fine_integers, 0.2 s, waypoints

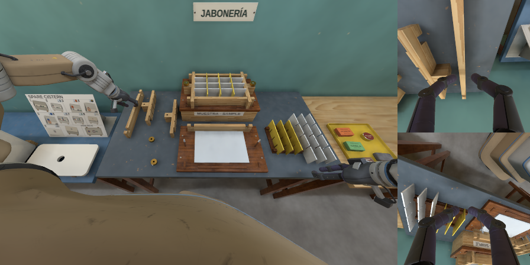R 330 -363 132, 28 19 -94, -58 82 0, 16, tips 0 -16 146, 0 16 147. L 486 510 79, 37 10 -92, -26 97 0, 27, tips 0 22 146, 0 -21 147. Base. Head 15 57. Camera 84 18 604, 52 14 -84, 26 -97 0
33031,-36257,13244,-8490,26763,1457,1579,0,-1647,14567,0,1592,14682,48552,50978,7854,-3572,27302,702,2717,0,2231,14590,0,-2147,14656,0,0,0,2613,9953

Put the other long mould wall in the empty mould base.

33019,-36257,13247,-8491,26760,1458,1551,0,-1635,14578,0,1556,14693,48500,50842,7795,-3560,27303,705,2700,0,2290,14596,0,-2122,14651,1,-4,-1,2609,9953
